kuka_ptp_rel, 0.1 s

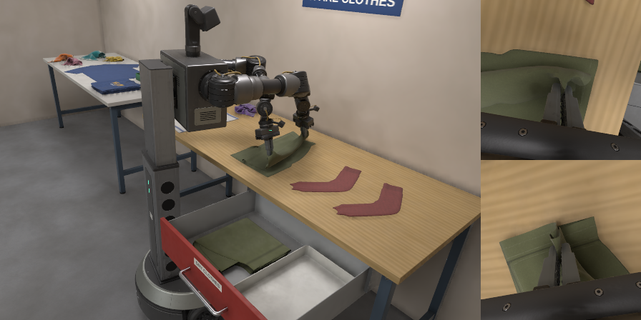R joints 90 -3 -117 56 -49 3 -36, 687 2 235, 31 18 -93, 21 -97 -12, 5. L joints 90 -19 -104 96 -62 -12 125, 355 -185 258, 6 -29 -95, -98 -21 0, 4. Torso joints 773. Base. Camera -493 -1484 968, 42 79 -44, 89 -45 4

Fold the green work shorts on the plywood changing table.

R: PTP_REL {A1 0.43, A2 -0.30, A3 0.27, A4 -0.01, A5 -0.49, A6 0.18, A7 0.24}
R: GRIP(0.0)
L: PTP_REL {A1 1.25, A2 0.73, A3 1.14, A4 1.72, A5 -1.45, A6 1.24, A7 1.33}
L: GRIP(0.0)
